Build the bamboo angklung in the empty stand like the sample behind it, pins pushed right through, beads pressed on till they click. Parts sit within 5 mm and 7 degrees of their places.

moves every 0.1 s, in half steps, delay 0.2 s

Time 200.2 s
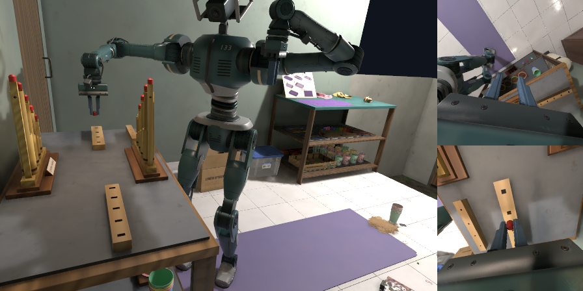C520 R374580542498600501408499460014e374514616 L545527479500600500461500408031e611505498

R598460464
R600466463
R601474461502500499500
R602482458e503468406
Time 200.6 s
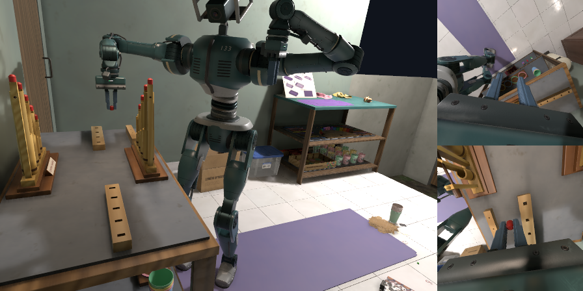C520 R395571534498600501408499460014e372509606 L545527479500600500461500408031e611505498

R596488461e510466410
R584492466
R561502474
R533516485499500498500
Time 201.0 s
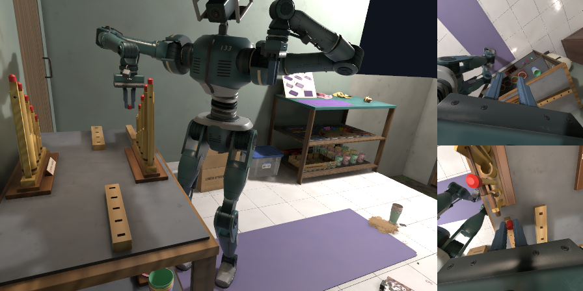C520 R416567525498600501408499460014e373503587 L545527479499600500461500408031e611504498

R513520494
R504512498
hold
hold
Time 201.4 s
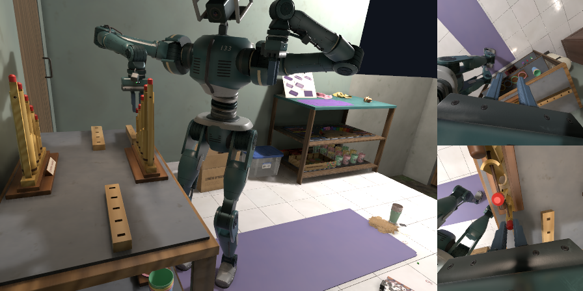C520 R423570522499600501408499460014e375502577 L545527479500600500461500408031e611505498

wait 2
R502500499
R502504499
R502508499
R500510500
R500510500
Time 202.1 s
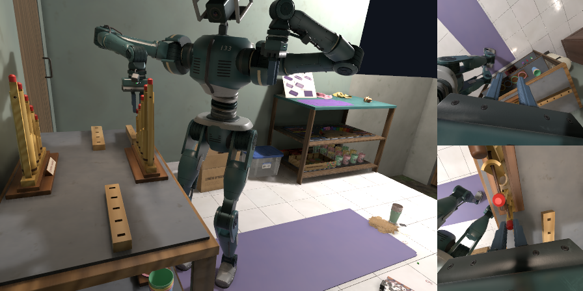C520 R423570522499600501408499460014e375502577 L545527479499600500461500408031e611505498

R500510500
R501510502
R503510501
R503510501
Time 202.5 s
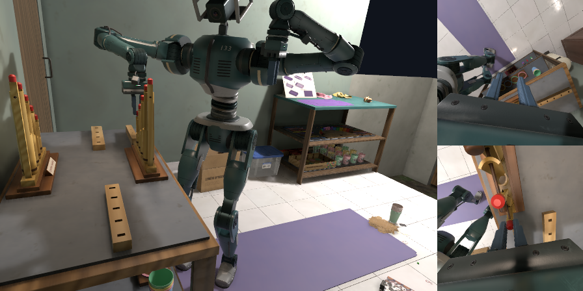C520 R423572522499600501408499460014e375503577 L545527479499600500461500408031e611505498

R500512500
R500516500
hold
R499516503503500501500
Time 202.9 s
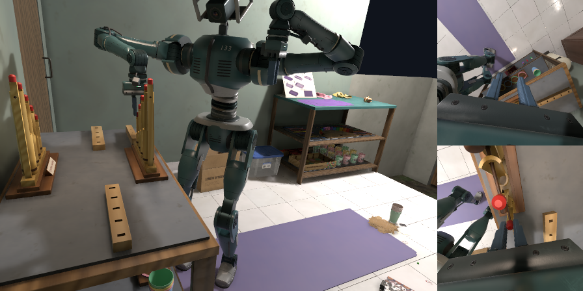C520 R423573522498600500408499460014e375504576 L545527479499600500461500408031e611504498

hold
hold
R497504503
R497494503
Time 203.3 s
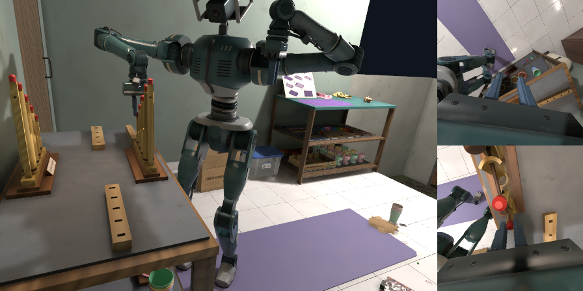C520 R424573522498600500409498460014e375504576 L545527480499600500461500408031e611505498

R499492503
hold
hold
R500500500
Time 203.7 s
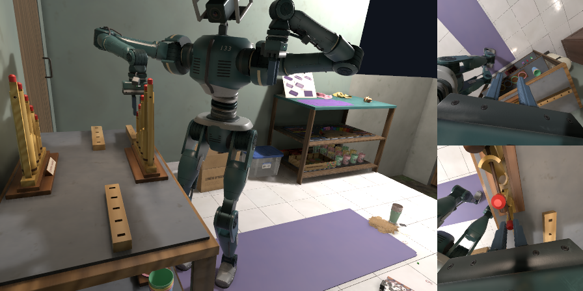C520 R423573522498600501409499460014e375504576 L545527479499600500461500408031e611505498

hold
R500504500
R500508500
R500508500
R500504500500500500516
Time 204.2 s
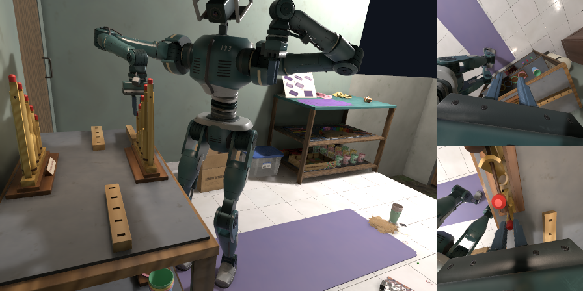C520 R423573522498600501409498460014e375504576 L545527479499600500461500408031e611504498

hold
hold
hold
R500496500
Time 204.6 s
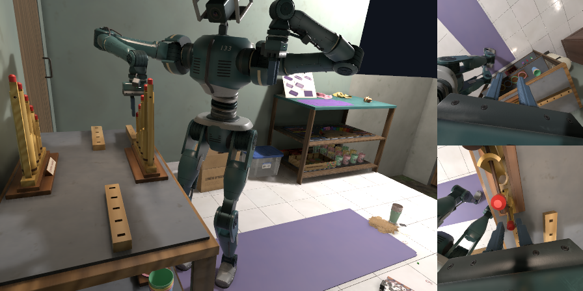C520 R423574522498600501409499460030e375504576 L545527479499600500461500408031e611505498

R500482500
R497466503
R490458516
R476456529
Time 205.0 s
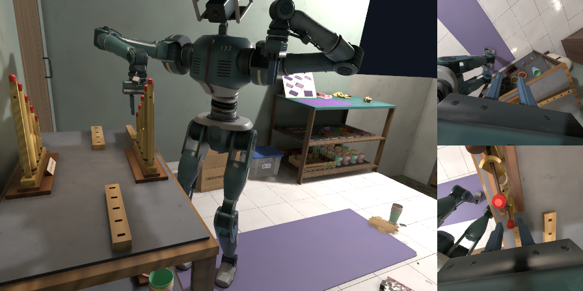C520 R423571522498600501408498460030e375503576 L545527479499600500461500408031e611505498

R457458541
R440460547e487502592
R431460551e492508598
R429462552e497514596
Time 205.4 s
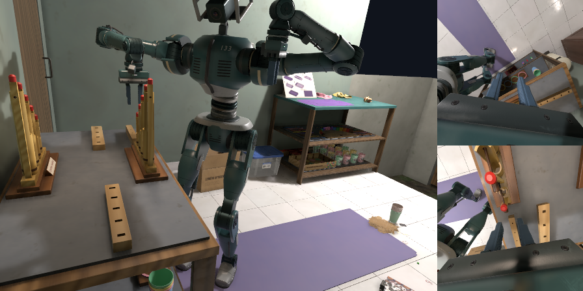C520 R417562529498600501408499460030e373502586 L545527479499600500461500408031e611505498

R433466550
R440470547
R454476534
R469484523
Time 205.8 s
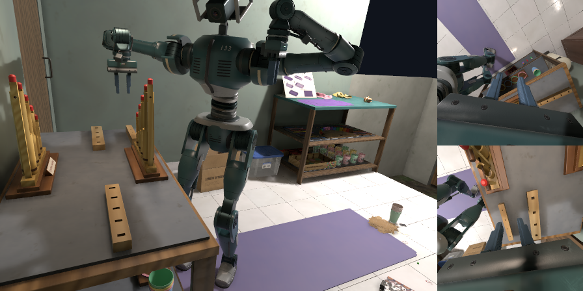C520 R402554541499600501408499460030e372505606 L545527479499600500461500408031e611504498

R483492512
hold
hold
hold
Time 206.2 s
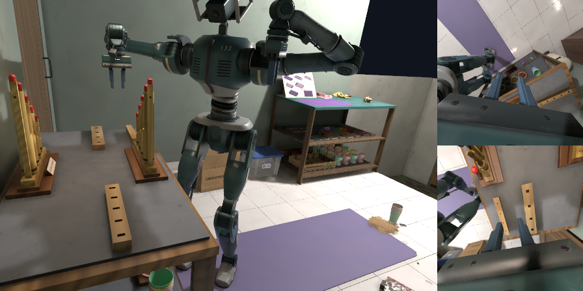C520 R397551545499600501408500460030e373508614 L545527479499600500461500408031e611505498

hold
hold
hold
hold
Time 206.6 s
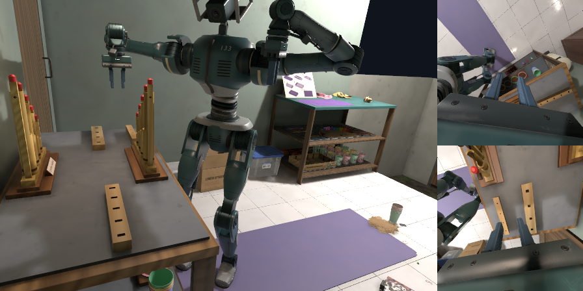C520 R397551545499600501408499460030e373508614 L545527479499600500461500408031e611504498

hold
hold
hold
hold
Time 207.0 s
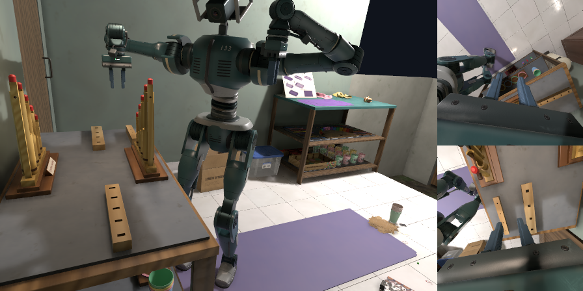C520 R397551545499600501408499460030e373508614 L545527479499600500461500408031e611504498

done
